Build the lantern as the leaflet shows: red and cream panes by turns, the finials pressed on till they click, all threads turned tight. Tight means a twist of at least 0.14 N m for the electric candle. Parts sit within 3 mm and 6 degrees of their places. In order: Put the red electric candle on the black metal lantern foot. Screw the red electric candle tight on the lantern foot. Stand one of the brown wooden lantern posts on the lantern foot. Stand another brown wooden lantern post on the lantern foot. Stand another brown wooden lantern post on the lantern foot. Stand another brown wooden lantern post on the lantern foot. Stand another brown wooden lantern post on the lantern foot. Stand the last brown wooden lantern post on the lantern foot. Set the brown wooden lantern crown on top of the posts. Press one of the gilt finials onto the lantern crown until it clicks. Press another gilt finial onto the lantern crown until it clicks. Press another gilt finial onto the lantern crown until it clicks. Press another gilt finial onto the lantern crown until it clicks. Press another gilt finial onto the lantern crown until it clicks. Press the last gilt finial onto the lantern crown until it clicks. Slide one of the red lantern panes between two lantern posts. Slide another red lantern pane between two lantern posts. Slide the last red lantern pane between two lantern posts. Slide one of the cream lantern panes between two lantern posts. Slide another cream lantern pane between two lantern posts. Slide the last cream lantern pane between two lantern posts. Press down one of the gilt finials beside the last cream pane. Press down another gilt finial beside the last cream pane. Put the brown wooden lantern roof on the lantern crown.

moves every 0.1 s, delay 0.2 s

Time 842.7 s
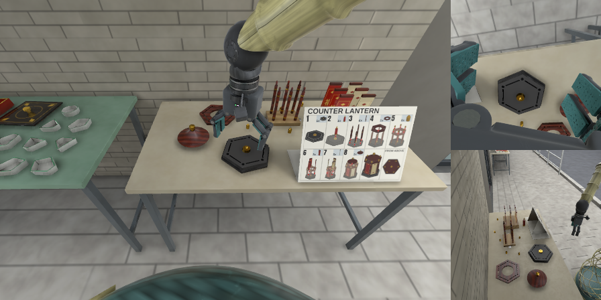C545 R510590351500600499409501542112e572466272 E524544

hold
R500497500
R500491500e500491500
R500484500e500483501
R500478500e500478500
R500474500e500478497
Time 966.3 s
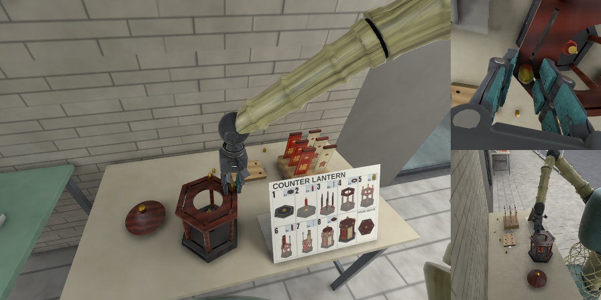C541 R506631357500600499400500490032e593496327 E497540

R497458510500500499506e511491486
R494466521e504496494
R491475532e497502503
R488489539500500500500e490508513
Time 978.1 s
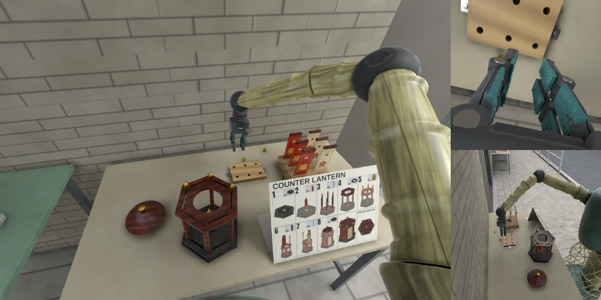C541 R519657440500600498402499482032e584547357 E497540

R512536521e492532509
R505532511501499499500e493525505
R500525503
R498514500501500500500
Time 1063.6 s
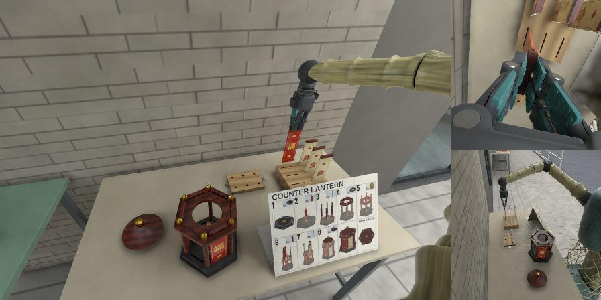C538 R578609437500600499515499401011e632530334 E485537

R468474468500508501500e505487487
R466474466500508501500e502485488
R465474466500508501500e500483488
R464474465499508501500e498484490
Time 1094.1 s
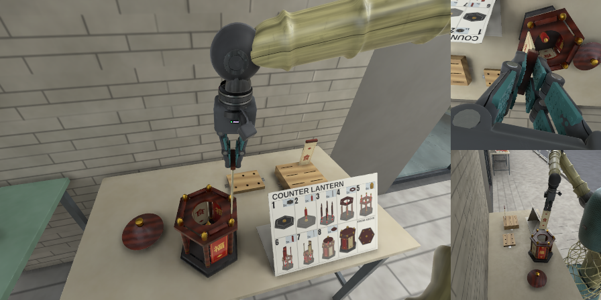C538 R505581342501600508400501502011e620498319 E485537

hold
hold
R500500500
R500503500
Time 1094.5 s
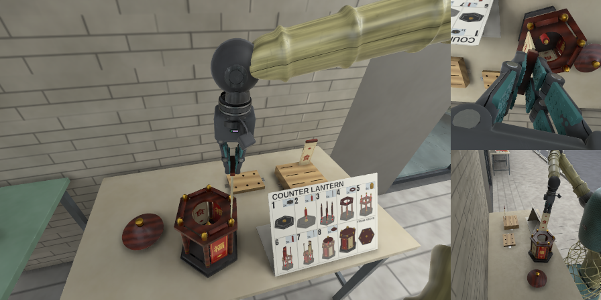C538 R504583342501600508400500502011e620499320 E485537

R499506500
R499506500
R499505500
R500503498
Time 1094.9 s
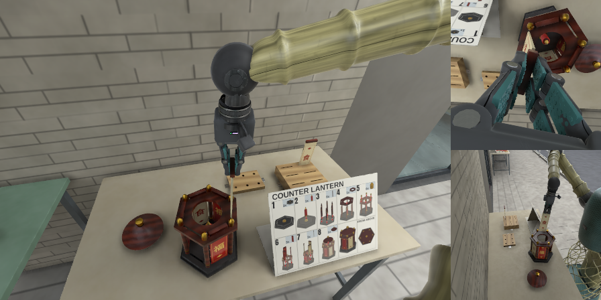C538 R504585342501600508400500502011e619499321 E485537

R500502496
R500501497
R499502499
R499504500
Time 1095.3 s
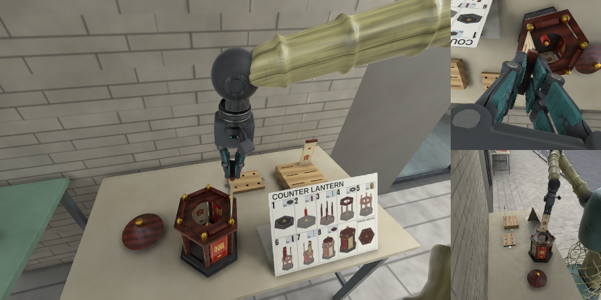C538 R504586341501600508400500502011e619499321 E485537

R499506501
hold
R500501500
hold
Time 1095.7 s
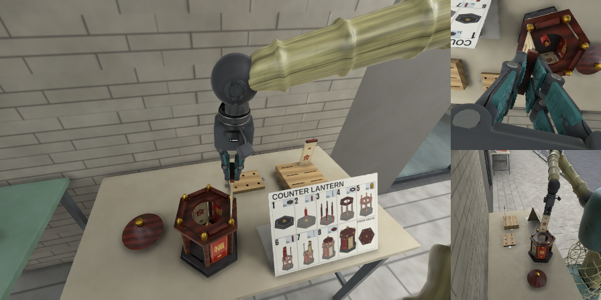C538 R504588341501600508400500502011e619499321 E485537

hold
R500510507496500500500
R500522514493499500500e499518519
R500531514493499500500e497520521
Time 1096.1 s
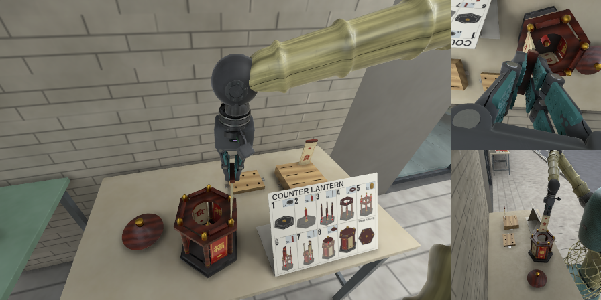C538 R504590343500600506400500502011e618500323 E485537

R500536509496500500500e495515518
R500542502e493513518
R499548499500500500500e490513519
R499550499e489514519
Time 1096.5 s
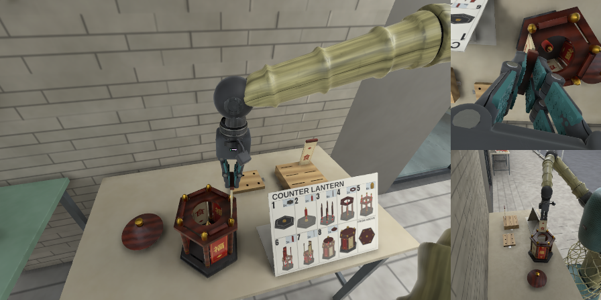C538 R505606347501600498400501502011e616508332 E485537

R500548500e489515519
R500537500e490512516
R500525499e493508511
R500513498
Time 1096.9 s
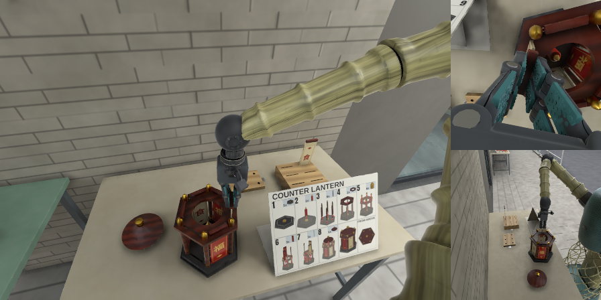C538 R505628346501600498400501502011e611514340 E485537

R500504499
hold
hold
R499500500
R498501500
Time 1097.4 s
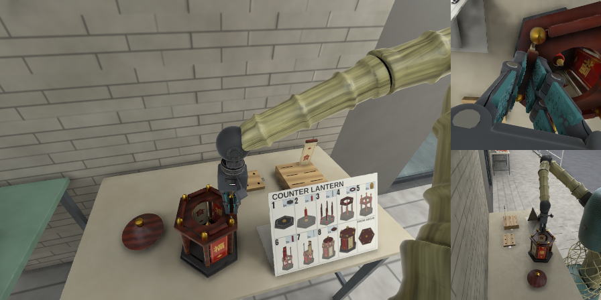C538 R505630346500600498400500502011e610515342 E485537

R499502500
R499503500
R499504500
R500504500
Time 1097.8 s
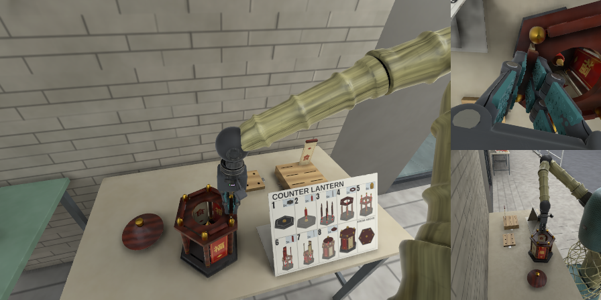C538 R504632346501600498400501502011e609515342 E485537

hold
hold
hold
R499500500
R499503500
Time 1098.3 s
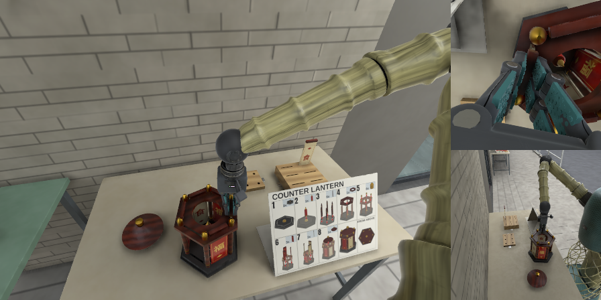C538 R505633347500600498400501502011e609516343 E485537

R500507500
R500508499500500500514
hold
hold
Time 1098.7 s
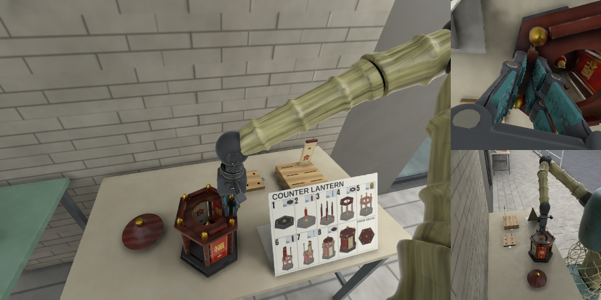C538 R505635346501600498400501502016e607516344 E485537

hold
hold
hold
hold
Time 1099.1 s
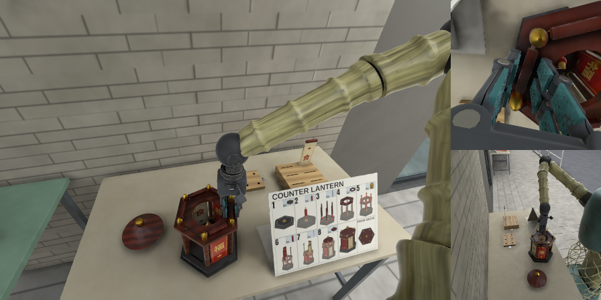C538 R505635346501600498400501502026e607516344 E485537

R500484500e508497493
R500467501500499500500e514491486
R503458503500493500500e519490482
R507458507500487500508e522494481
R515465515500486500500e528502482
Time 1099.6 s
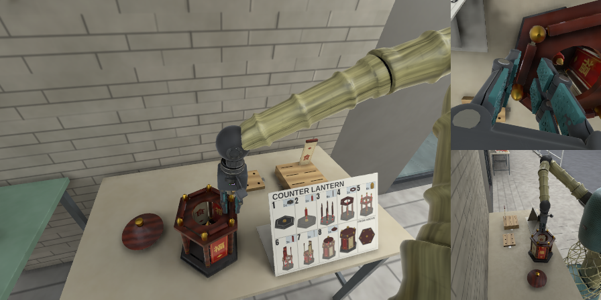C538 R505626347500600499400500500026e613513338 E485537

R523474523500486500500e531510484
R530486531500484500500e532518487
R534495536500483499500e532523489
R536500537500483499500e528525491
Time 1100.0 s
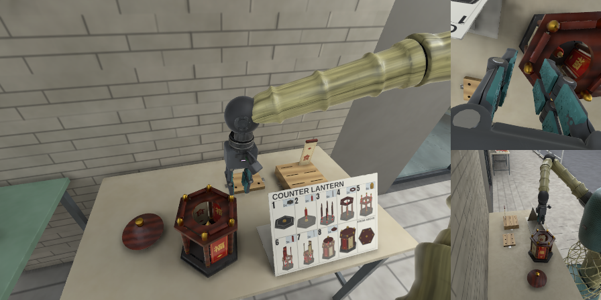C538 R515611357499600498403499474034e626518331 E485537

R538502538501483499500e528524490
R538502538501483500500e524522490
R538502539501482499500e521521491
R537502539501482499500e517519492
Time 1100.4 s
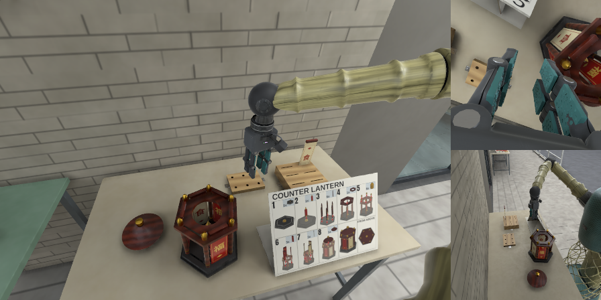C538 R529612371500600498412499453034e639529326 E485537

R537502539501483499500e515517493
R538501539501483499500e513516494
R538502538501482499500e510515496
R538502538501482499500
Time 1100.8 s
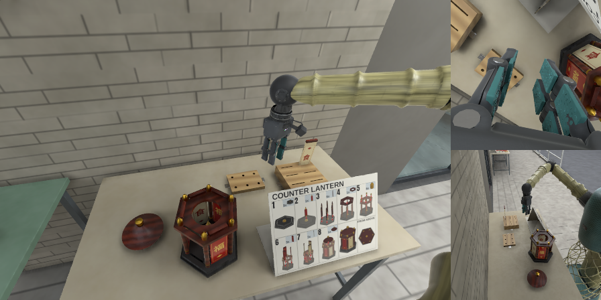C538 R546612388500600498427498431034e646537323 E485537

R537502539501483499500
R538502539501483499500
R538502538501483499500e502509502
R538501538501482499500e500509504
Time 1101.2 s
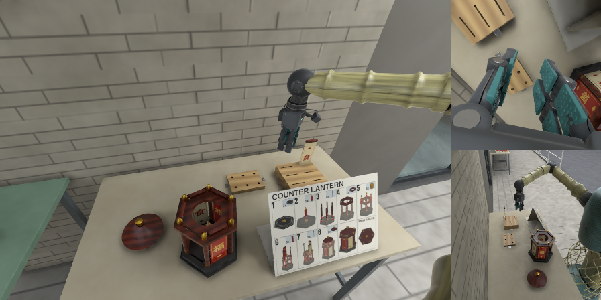C538 R565613406500600498451498413034e648541322 E485537

R537502539501482499500e497505506
R537502539501483499500e496506508
R537501539501483499500
R537502538501482499500
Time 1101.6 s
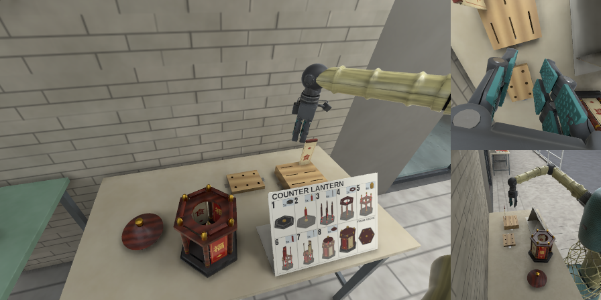C538 R580614421500600498473498404034e648544324 E485537

R535503536501483499500
R532508534501484499500
R528515530501485499500
R522525523501486500500e494513511
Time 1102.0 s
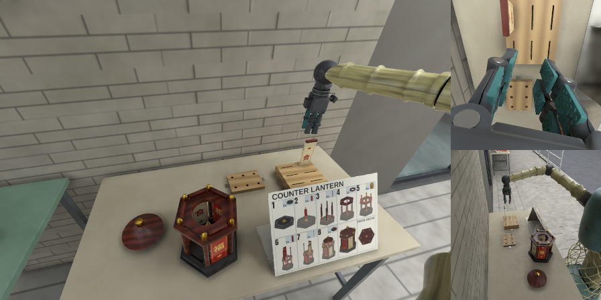C538 R598616439500600498502498400034e643545330 E485537

R514533515501487500500e496516510
R507532508501491499500e498514507
R501525503501495499500e499509504
R499513500
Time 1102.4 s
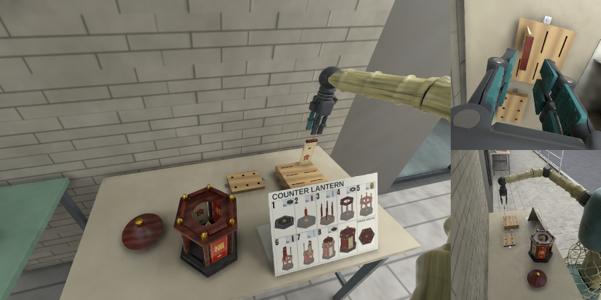C538 R605628446500600498520498402034e641551334 E485537

R498503499
hold
hold
R500507499
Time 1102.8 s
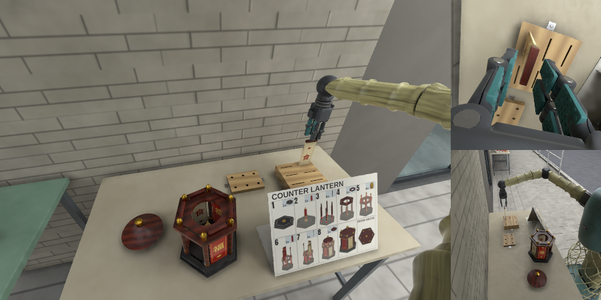C538 R605632446500600498522498402034e641552335 E485537

R501513499
R500514500
R498510500
R498505499
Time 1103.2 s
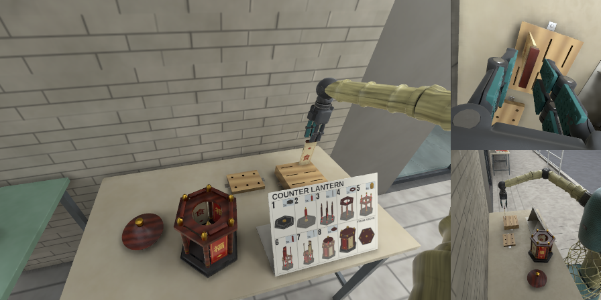C538 R606636446500600498522498402034e641553335 E485537

hold
hold
R499499500500500500466
hold
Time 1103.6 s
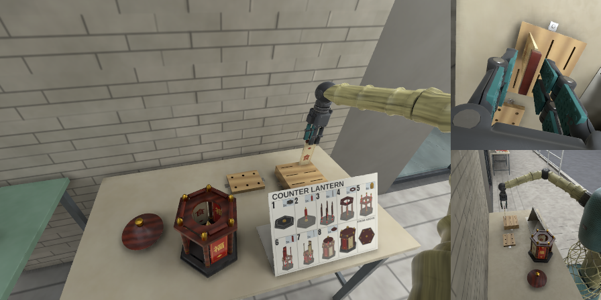C538 R606638446500600498522498402034e641554335 E485537

hold
hold
hold
hold
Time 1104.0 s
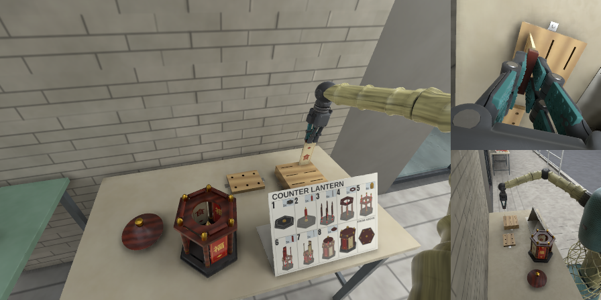C538 R606638446500600498522498402011e641554335 E485537

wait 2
R500488499
R500478499
R499473499
R498473499e501494497
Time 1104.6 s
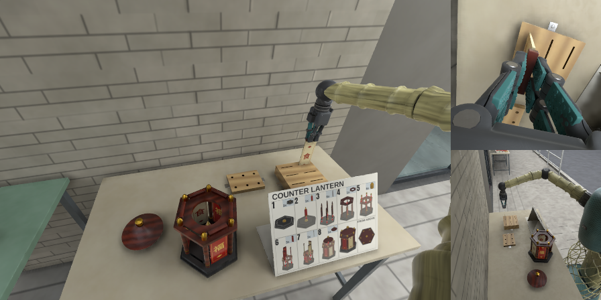C538 R606632446500600498522498402011e641552335 E485537

R499467499e501493497
R499462498500501500500e500488496
R493459493500503500500e501486494
R485459486500504500500e504488491
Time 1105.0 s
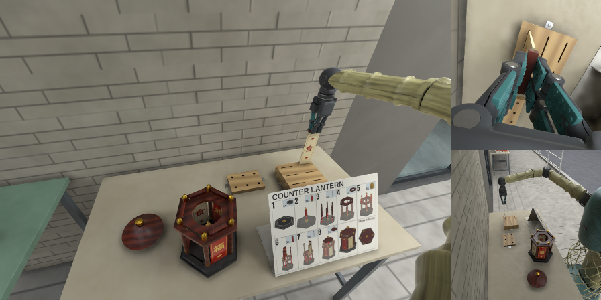C538 R606620446500600498521498402011e641548333 E485537

R475467478500505500500
R468475471500506500500
R464480466500506500500
R463483464500506501500
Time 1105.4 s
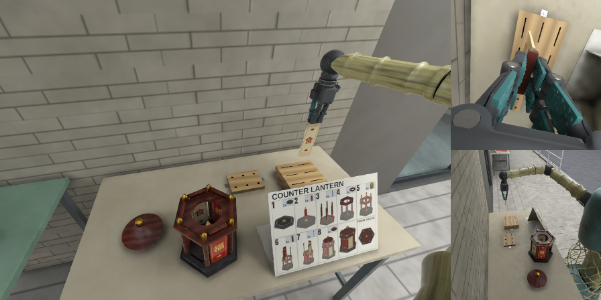C538 R594604435500600500513500401011e644543328 E485537

R462483463499506502500e508497489
R461483462499506502500
R460483462499506501500
R460483462500506501500
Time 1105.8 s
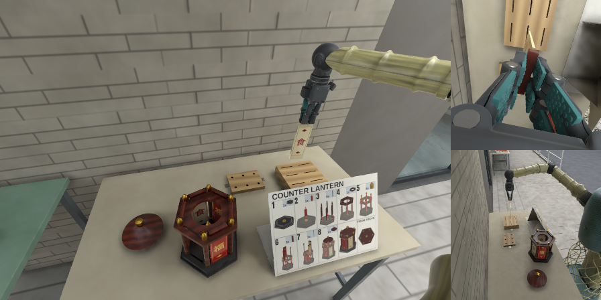C538 R579597421499600500505500400011e648540322 E485537

R460483463500506501500e500492496
R461483463499506501500
R461484463499506501500
R460483463499506502500
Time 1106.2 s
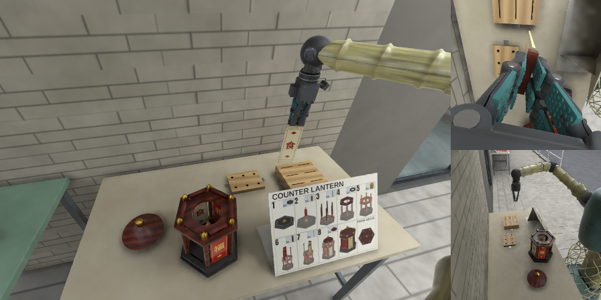C538 R562590405499600501495501400011e648536320 E485537

R460482463499506502500e493486500
R460482463500506501500e491485501
R460484463500506501500e489482501
R460483463499506501500e488480501
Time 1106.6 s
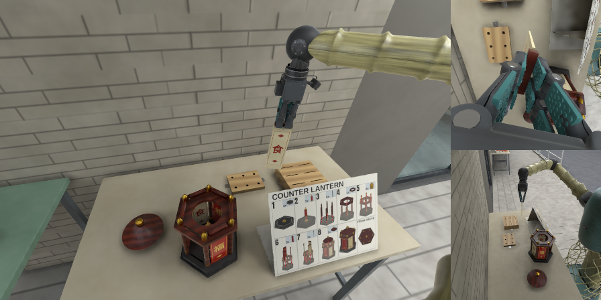C538 R543581387497600502485502401011e644529320 E485537

R461483463499506501500e485479502
R460483463499506502500e483477501
R460483462500506502500e481475501
R461483463500506501500e479474501
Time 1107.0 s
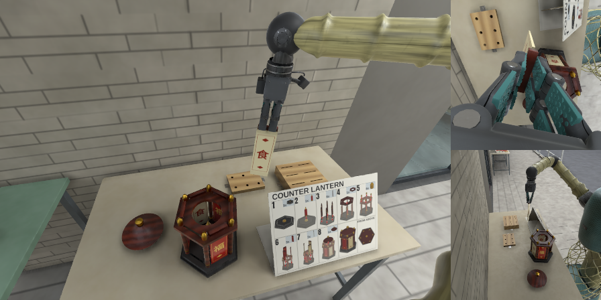C538 R528575373496600502477501403011e638519320 E485537

R460483463499506501500e477472501
R460484463499506502500e475472500
R460483463499506502500e474472499
R460483462499506502500e471471498
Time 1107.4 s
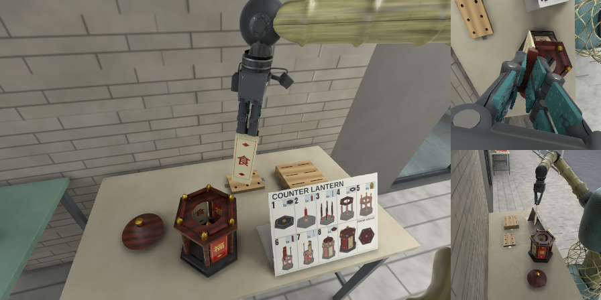C538 R511567357496600503468501405011e628506320 E485537

R460482463500506501500e469471496
R460484463500506501500e468471495
R462492465499506502500e469475496
R465501468499505502500e470478498
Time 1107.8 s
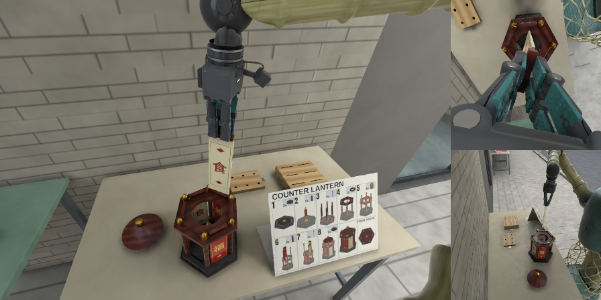C538 R493560341495600504459502409011e614493318 E485537

R471516473499505502500e472484501
R476529478499505501500e474489505
R485539487499505501500e479496509
R492543494499505501500e485501511
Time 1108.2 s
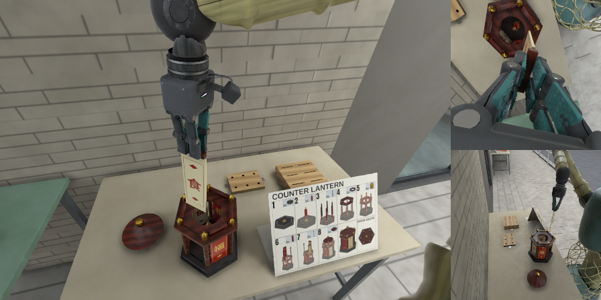C538 R480566329494600504452501412011e601485319 E485537

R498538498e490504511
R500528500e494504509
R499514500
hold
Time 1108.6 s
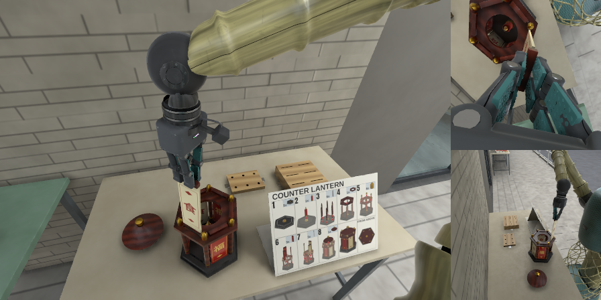C538 R479583328493600503448499415009e596486323 E485537

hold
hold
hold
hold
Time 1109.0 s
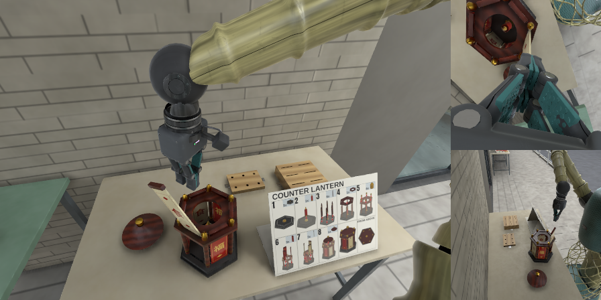C538 R479583328493600504448500415000e596486323 E485537

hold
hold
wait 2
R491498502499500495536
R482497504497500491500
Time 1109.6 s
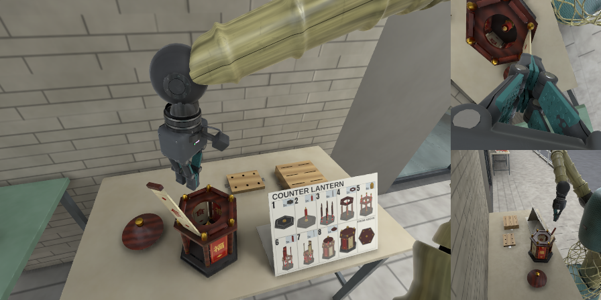C538 R479583328493600504448500415000e596486323 E485537

R475497506497501489500
R475498506497501488500
R477499505497500488500e450496510
R477500506497500489500
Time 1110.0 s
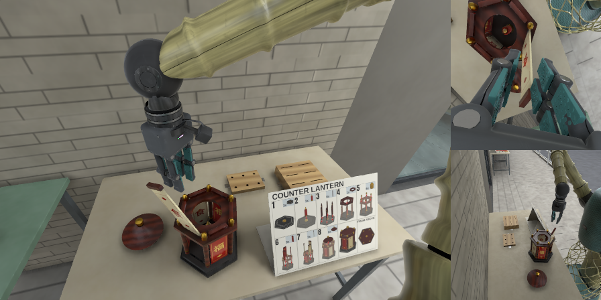C538 R471582330507600500448503415036e577481326 E485537

R476503506497501488500
R475504505497501488500
R476505505497500488500
R478506506497500489500e454508508
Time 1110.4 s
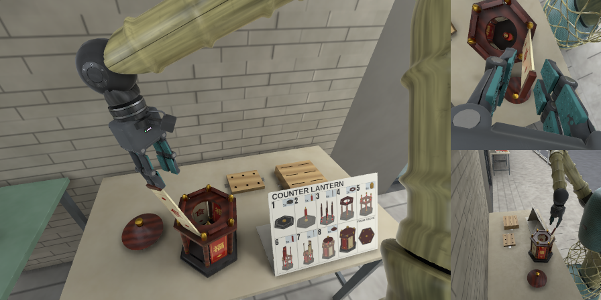C538 R459582333527596493448509415036e554481330 E485537

R481507505497500491500e461509508
R485506504498500492500e469507504
R492503502
hold
